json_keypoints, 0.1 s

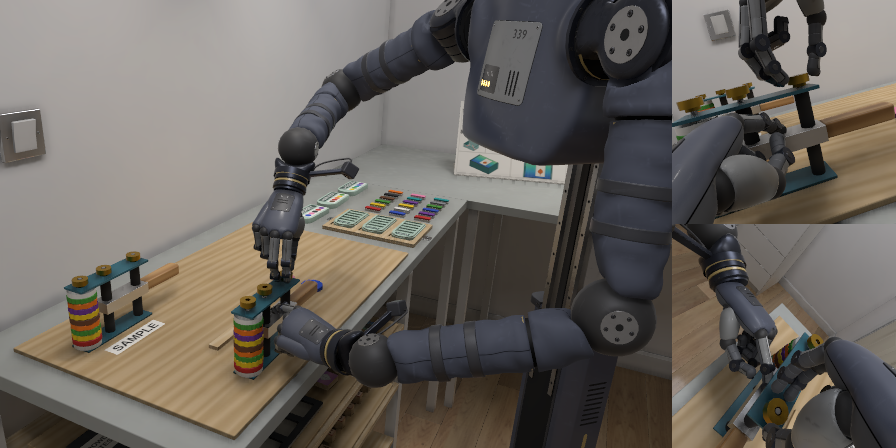R 422 -125 996, 1 -1 -100, 51 86 -1, 29, tips 14 25 124, 24 68 125, 6 69 126, -10 40 62, -21 39 57. L 416 -59 893, 4 -69 -72, -64 54 -54, 0, tips 33 -78 94, 29 -110 122, 6 -40 64, -10 -37 59, -22 -38 54. Camera 623 767 1423, -29 -89 -35, -96 29 4
{"right": {"points": [421.2, -123.6, 1116.3, 409.5, -145.7, 996.4, 434.4, -103.8, 996.2], "thumb": [14.5, 24.7, 124.1], "index": [23.9, 68.3, 125.1], "middle": [6.3, 68.6, 125.7], "ring": [-9.5, 39.7, 62.3], "little": [-21.4, 39.2, 57.1]}, "left": {"points": [411.8, 23.6, 979.6, 409.7, -53.6, 887.2, 422.5, -64.3, 898.1], "thumb": [32.5, -78.3, 94.3], "index": [29.0, -109.8, 121.5], "middle": [5.5, -40.1, 63.9], "ring": [-9.7, -37.3, 58.8], "little": [-22.2, -37.6, 54.5]}}

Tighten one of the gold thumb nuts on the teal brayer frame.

{"right": {"points": [425.0, -126.7, 1115.2, 420.5, -150.8, 995.3, 429.9, -103.3, 995.1], "thumb": [14.5, 25.5, 124.0], "index": [23.8, 68.4, 125.1], "middle": [6.2, 68.7, 125.6], "ring": [-9.5, 39.9, 63.5], "little": [-21.1, 39.4, 57.8]}, "left": {"points": [412.1, 22.4, 969.0, 407.4, -51.1, 873.7, 420.5, -62.4, 883.8], "thumb": [32.9, -78.1, 94.3], "index": [21.8, -82.7, 127.0], "middle": [5.6, -40.1, 63.8], "ring": [-9.7, -37.4, 58.6], "little": [-21.6, -36.8, 54.8]}}
